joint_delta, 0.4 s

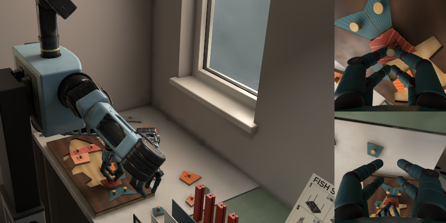R joints 22 75 -63 136 50 -75 -125, 275 -250 947, 0 0 -100, -99 -12 0, 23, tips 19 -20 131, 19 20 131, -19 20 131, -19 -20 131. L joints -2 3 -54 104 0 -100 17, 256 -22 878, 0 0 -100, -80 60 0, 7, tips 18 12 131, 19 -11 131, -19 -5 131, -19 6 130. Torso joints 862. Base. Camera -352 -1300 1872, 50 74 -44, 84 -55 3

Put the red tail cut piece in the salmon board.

R500500500500500500500499i500500500m500500500r500500500 L499498501471498527504493t500492497i500512495m500511495r500489495 B500500500
